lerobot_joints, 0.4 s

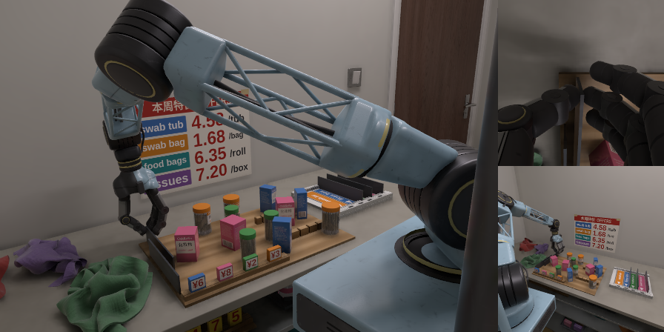R joints -50 61 -55 84 47 63 83, 786 212 59, -2 -10 -99, -10 -99 10, 0, tips 0 -13 176, 30 18 178, 0 11 178, -30 18 178. Torso joints 500. Camera -156 552 499, 76 -58 -28, -62 -79 -4
{"j1.pos": -50.1, "j2.pos": 61.1, "j3.pos": -55.1, "j4.pos": 84.2, "j5.pos": 46.8, "j6.pos": 62.7, "j7.pos": 83.1, "grip.pos": 0, "thumb_x.pos": 0.0, "thumb_y.pos": -12.6, "thumb_z.pos": 175.7, "index_x.pos": 30.3, "index_y.pos": 17.7, "index_z.pos": 178.0, "middle_x.pos": 0.0, "middle_y.pos": 10.7, "middle_z.pos": 178.5, "ring_x.pos": -30.3, "ring_y.pos": 17.7, "ring_z.pos": 178.2, "t1.pos": 500.1}

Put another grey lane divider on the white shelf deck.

{"j1.pos": -49.4, "j2.pos": 61.5, "j3.pos": -54.9, "j4.pos": 83.0, "j5.pos": 46.7, "j6.pos": 63.2, "j7.pos": 83.3, "grip.pos": 0, "thumb_x.pos": 0.0, "thumb_y.pos": -9.2, "thumb_z.pos": 174.0, "index_x.pos": 30.3, "index_y.pos": 18.0, "index_z.pos": 178.0, "middle_x.pos": 0.0, "middle_y.pos": 5.0, "middle_z.pos": 176.5, "ring_x.pos": -30.3, "ring_y.pos": 18.0, "ring_z.pos": 178.2, "t1.pos": 500.1}
